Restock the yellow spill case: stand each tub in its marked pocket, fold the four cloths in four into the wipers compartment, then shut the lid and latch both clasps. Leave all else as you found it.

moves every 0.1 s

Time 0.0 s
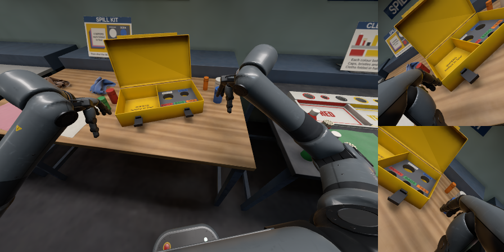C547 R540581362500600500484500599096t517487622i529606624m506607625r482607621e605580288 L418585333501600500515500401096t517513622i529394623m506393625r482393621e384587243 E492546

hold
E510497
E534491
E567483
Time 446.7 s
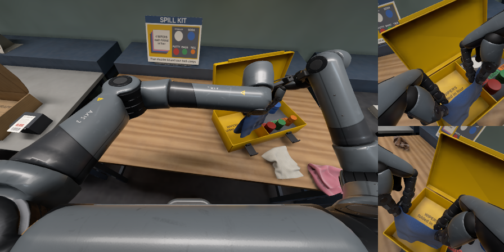C555 R588602345484591462464530588002t515541623i524554626m506564622r486543557e615587260 L565603336534591476513470405000t516462624i524447626m506447622r486458556e461557309 E500555

L500501501
hold
hold
hold
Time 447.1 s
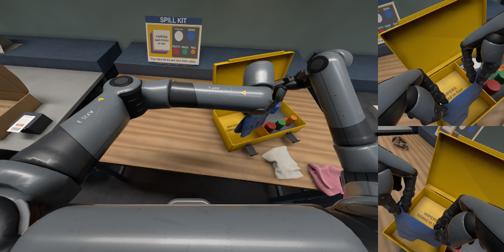C555 R589602345484591462465530588002t515541623i524554626m506564622r486543557e615586260 L565603337534591476513470405000t516462624i524447626m506447622r486458556e461557309 E500555

hold
hold
hold
hold
hold
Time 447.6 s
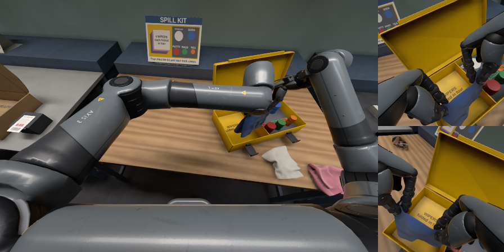C555 R589602345484591462465530588002t515541623i524554626m506564622r486543557e615586260 L565603337534591476513470405000t516462624i524447626m506447622r486458556e461557309 E500555

hold
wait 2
R502501500 L499502500
R502505500 L499505500
R502510500 L499510499
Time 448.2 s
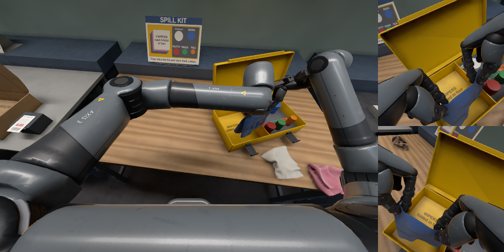C555 R589603345484591462465530588002t515541623i524554626m506564622r486543557e615587260 L565603337534591476512470405000t516462624i524447626m506447622r486458556e461557309 E500555

R501515499 L499516499500501500500
R502520499500501500500 L499521500e499506499
R502524498 L499524500
R502525497 L499525498499500500500
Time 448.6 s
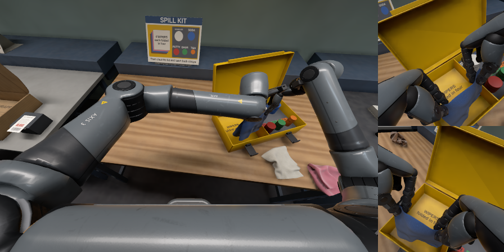C555 R589611344484591462465530589002t515541623i524554626m506564622r486543557e614589257 L566612336534591476512470405000t516462624i524447626m506447622r486458556e461560309 E500555

R503523495 L500523495
R504520494499501499500 L501520494
R503517493 L501518493499500500500
R503515492499500499500 L501516492
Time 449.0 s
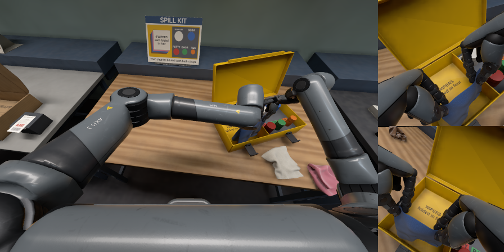C555 R590619342484591462466531589002t515541623i524554626m506564622r486543557e614592253 L566620334534590474511469406000t516462624i524447626m506447622r486458556e462565307 E500555

R504515492498499499500 L500515493499500500500
R503515494 L500516494499500500500
R502515498499500500500 L499516498499500500500
R501515503 L498516503
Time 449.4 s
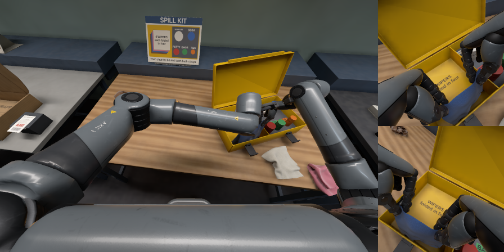C555 R590625339485590460466533588002t515541623i524554626m506564622r486543557e613593251 L567626332534590472511467406000t516462624i524447626m506447622r486458556e463568307 E500555

R499514507 L497515507e498503499
R498513510 L495513510
R498512511 L495512511
R498512511 L495513511
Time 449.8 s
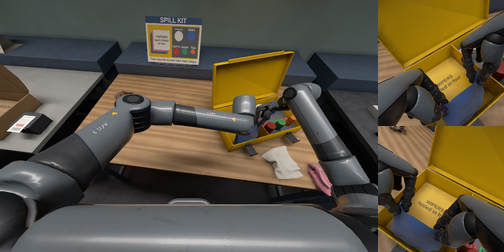C555 R589631343485590459466534588002t515541623i524554626m506564622r486543557e612594253 L566631335534590472511467406000t516462624i524447626m506447622r486458556e463569306 E500555

R498511511502500500500 L496512511501500500500
R498512511 L495512511502500501500
R498512511503500500500 L495512511503500501500
R498512512504500501500 L495513513503500501500
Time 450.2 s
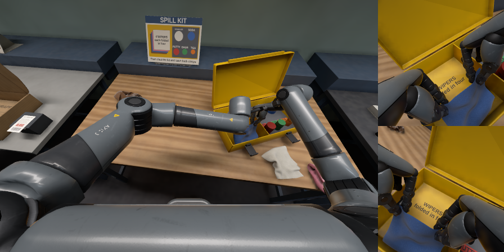C555 R588635348484591462466531589002t515541623i524554626m506564622r486543557e610596256 L564636340534590474511469406000t516462624i524447626m506447622r486458556e463571305 E500555

R498512513504500501500 L495513513504500501500
R498512513503500501500 L495513513504499501500
R497512513503500501500 L494513513504499501500
R497513513504500500500 L494513513504500501500
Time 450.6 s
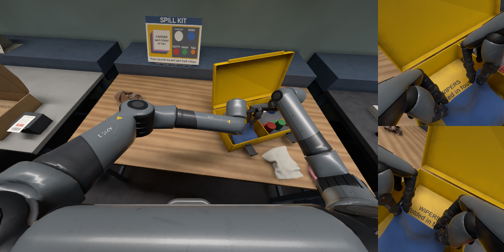C555 R586640353482592466465527590002t515541623i524554626m506564622r486543557e607597259 L563641346533592479512474404000t516462624i524447626m506447622r486458556e464573304 E500555

R498513513504500500500 L495513513503500501500
R498512512504500501500 L495513513504500501500
R498512512504500501500 L494513513504500502500e502501498
R497513513505500501500 L494513513504500502500
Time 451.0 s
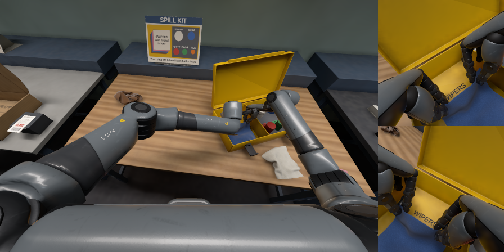C555 R585645359481594471465521591002t515541623i524554626m506564622r486543557e604599262 L561646351531594483512479403000t516462624i524447626m506447622r486458556e466574303 E500555

R497513513505500501500 L495513513505500502500
R498512512505501501500 L495513513506500501500
R498511511505500501500 L495511512505499501500
R498510510505500501500 L495510511505500501500
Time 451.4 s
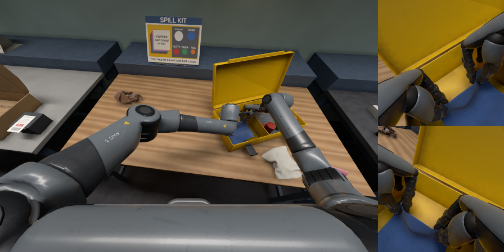C555 R583650364479595477465515592002t515541623i524554626m506564622r486543557e601600264 L559651356530595489512485402000t516462624i524447626m506447622r486458556e468576302 E500555

R499509510505500501500 L495509510505500502500
R498510510505500501500 L495510510505500502500
R498510509504500501500 L496510510504500501500
R499509509504500501500 L496510510504500501500
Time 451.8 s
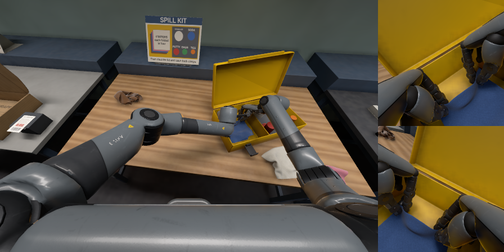C555 R582654369477596483464508593002t515541623i524554626m506564622r486543557e599601266 L558655361528596496512492401000t516462624i524447626m506447622r486458556e470578300 E500555

R499508508504500500500 L496509508504499501500
R499507506503500500500 L496507506504499501500
R500504504 L497504504
hold
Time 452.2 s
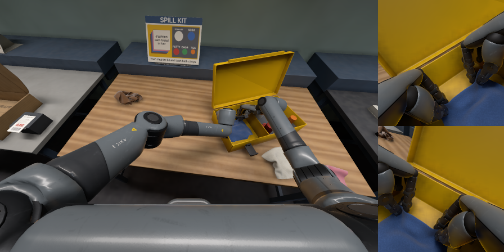C555 R581656372476596487464504593002t515541623i524554626m506564622r486543557e597602267 L557657364527596500513497401000t516462624i524447626m506447622r486458556e472579299 E500555

hold
hold
R502499497 L499498498499500500500
R503495495498500499500 L500494496498500500500
R503491492496500499500 L501490493497500500500
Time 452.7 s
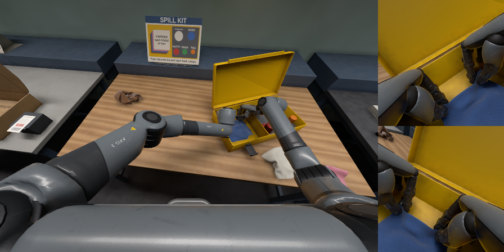C555 R581655371477596486464505593002t515541623i524554626m506564622r486543557e598602266 L557656363527596499513495401000t516462624i524447626m506447622r486458556e471579299 E500555

R503487489496500499500 L502487490496500499500e492491507
R504484486495500498500 L502484487495500499500e490489508
R504482485493499498500 L503481485494500499500e490490507
R504481485493499498500 L504480484493500498500e491491507
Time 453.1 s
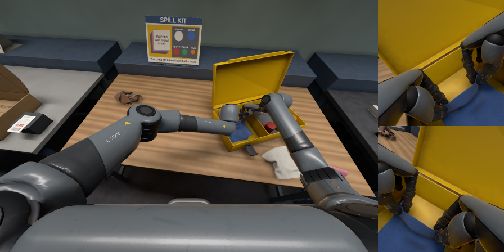C555 R582649365479596479464512593002t515541623i524554626m506564622r486543557e601600264 L559650358529595492513488402000t516462624i524447626m506447622r486458556e467575303 E500555

R505481484493500498500 L504481484493500498500
R505481484494500498500 L503481485494500499500
R505481484494500499500 L504480485495500499500
R505481484495499499500 L504480485495500499500
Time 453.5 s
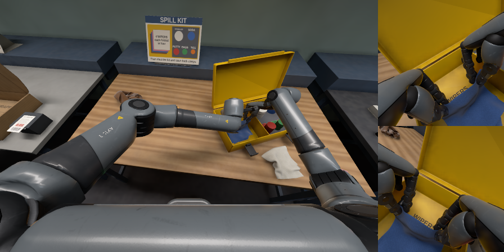C555 R584640358481594471465521591002t515541623i524554626m506564622r486543557e605598261 L561641351531594484513479403000t516462624i524447626m506447622r486458556e464572305 E500555

R505480485495499499500 L504481484495500499500
R505481485495500499500 L504481484496500499500
R505481485495500499500 L503481485496500499500e496491504
R505481484495500499500 L504480485496500499500e495491503
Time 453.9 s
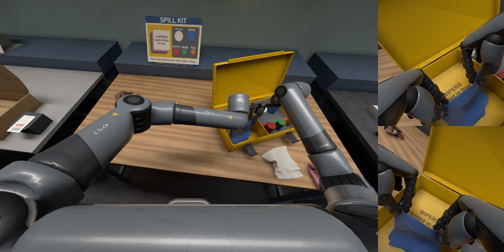C555 R586633352483592466465527590002t515541623i524554626m506564622r486543557e609595259 L562634345533592479513473404000t516462624i524447626m506447622r486458556e462569306 E500555

R505480484496500498500 L504480485496500499500e497492503
R505481484496500499500 L504481484495500499500
R505481485495500499500 L504481485495500499500
R505483485495500499500 L504483485496500499500
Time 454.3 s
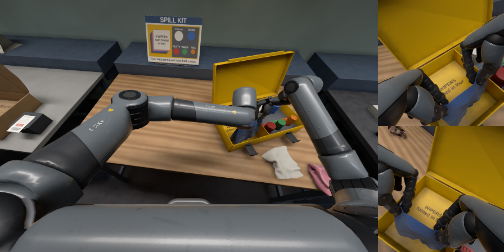C555 R588623345485590460466533588002t515541623i524554626m506564622r486543557e612593256 L565624337535590472512466407000t516462624i524447626m506447622r486458556e462566307 E500555

R505486485495500499500 L503486485496501499500
R504492486496500499500 L503491486497501499500
R504497488497500499500 L503497488497500499500
R504500490 L503500490
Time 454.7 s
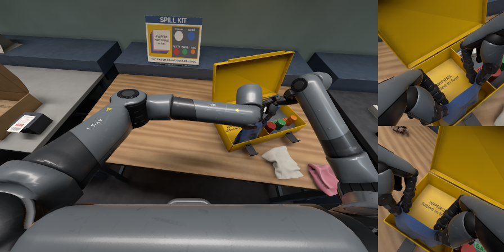C555 R590619339486588455466538586002t515541623i524554626m506564622r486543557e614591254 L566620331536588468512462408000t516462624i524447626m506447622r486458556e461566307 E500555

R503501492498499500500 L502501492498500499500
L501501495
R501500499499500500500
hold
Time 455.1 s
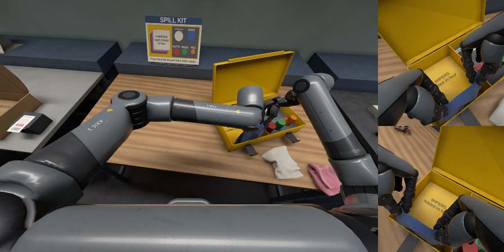C555 R590619337487588454466540585002t515541623i524554626m506564622r486543557e615591252 L567620329537587466511460409000t516462624i524447626m506447622r486458556e461566307 E500555

hold
hold
hold
hold
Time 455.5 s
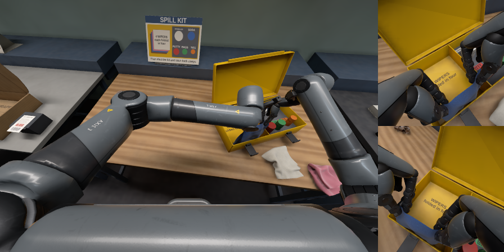C555 R590619336487588454466540585002t515541623i524554626m506564622r486543557e615591253 L567620329537587466511460409000t516462624i524447626m506447622r486458556e461566307 E500555

hold
hold
hold
hold
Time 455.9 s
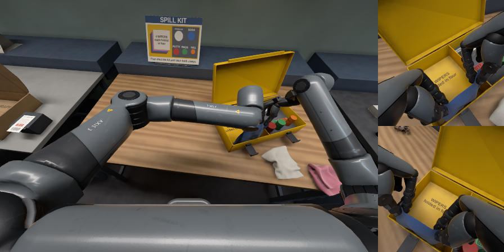C555 R590619336487588453466540585002t515541623i524554626m506564622r486543557e615591252 L567620329537587466511460409000t516462624i524447626m506447622r486458556e461566307 E500555

hold
hold
hold
hold
